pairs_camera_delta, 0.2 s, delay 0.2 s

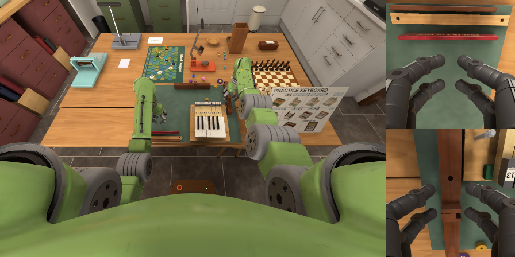R 256 -208 890, 0 45 89, -100 0 0, 38, tips 18 -27 146, 18 27 147, -18 27 147, -18 -27 147. L -198 -53 745, -1 44 90, -100 -1 0, 14, tips 19 15 147, 18 -15 147, -18 -15 146, -18 15 146. Base. Head 0 63. Camera 1570, 0 -45 -89

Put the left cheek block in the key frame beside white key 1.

R: position x=+0 y=+11 z=+23 rotation rx=+0.2 ry=+0.0 rz=+0.0 grip=+1 thumb thumb_x=+0 thumb_y=+0 thumb_z=+0 index index_x=+0 index_y=+0 index_z=+0 middle middle_x=+0 middle_y=+0 middle_z=+0 ring ring_x=+0 ring_y=+0 ring_z=+0 | L: position x=+0 y=+0 z=+0 grip=-1 thumb thumb_x=+0 thumb_y=+0 thumb_z=+0 index index_x=+0 index_y=+0 index_z=+0 middle middle_x=+0 middle_y=+0 middle_z=+0 ring ring_x=+0 ring_y=+0 ring_z=+0 | base forward=+0 left=+0 turn_left=+0.0 | head pan=+0.0 tilt=-0.2
